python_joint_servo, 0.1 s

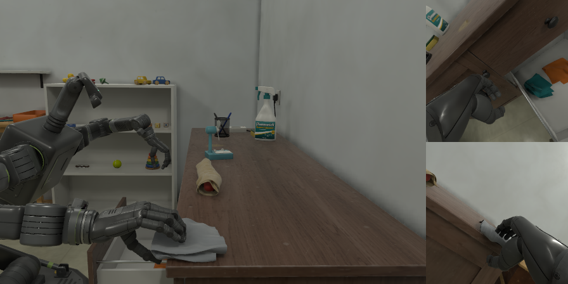R joints 137 94 -104 77 155 -22 -68, 644 -632 798, 74 4 -67, 67 4 74, 52, tips 15 13 124, 21 80 125, 4 80 125, -13 81 122, -28 83 109. L joints 126 88 -84 127 78 -75 41, 504 356 692, -10 -1 -99, -99 0 10, 22, tips 15 -28 124, 21 -66 125, 4 -66 125, -12 -66 122, -28 -67 110. Torso joints 15. Base. Camera 706 -1235 1108, 3 98 -18, 100 -3 1
right.servo_j([2.398, 1.640, -1.818, 1.343, 2.711, -0.379, -1.184])
right.gripper.move(0.052)
right.move_thumb(0.015, 0.013, 0.124)
right.move_index(0.021, 0.080, 0.125)
right.move_middle(0.004, 0.080, 0.125)
right.move_ring(-0.013, 0.081, 0.122)
right.move_little(-0.028, 0.083, 0.109)
left.servo_j([2.191, 1.535, -1.468, 2.225, 1.359, -1.315, 0.716])
left.gripper.move(0.022)
left.move_thumb(0.015, -0.028, 0.124)
left.move_index(0.021, -0.066, 0.125)
left.move_middle(0.004, -0.066, 0.125)
left.move_ring(-0.012, -0.066, 0.122)
left.move_little(-0.028, -0.067, 0.110)
torso.move(0.015)
base.move(0.000, 0.000, 0.000)

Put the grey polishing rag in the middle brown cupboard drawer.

right.servo_j([2.398, 1.639, -1.816, 1.342, 2.706, -0.381, -1.180])
right.gripper.move(0.044)
right.move_thumb(0.015, 0.018, 0.124)
right.move_index(0.021, 0.076, 0.125)
right.move_middle(0.004, 0.076, 0.125)
right.move_ring(-0.013, 0.076, 0.122)
right.move_little(-0.028, 0.077, 0.109)
left.move_thumb(0.015, -0.029, 0.124)
left.move_ring(-0.012, -0.066, 0.121)
left.move_little(-0.028, -0.067, 0.109)
